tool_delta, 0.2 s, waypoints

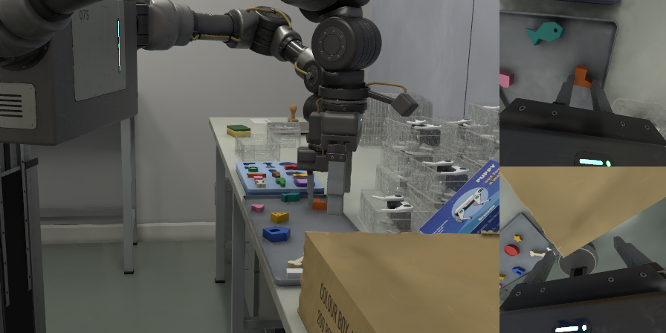R 130 248 926, 0 100 0, -22 0 -98, 110. L 170 425 1536, -1 100 0, 100 1 -4, 32. Camera 452, 0 22 98, 100 -2 0

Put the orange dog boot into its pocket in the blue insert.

R500500500 L500500488500500499469
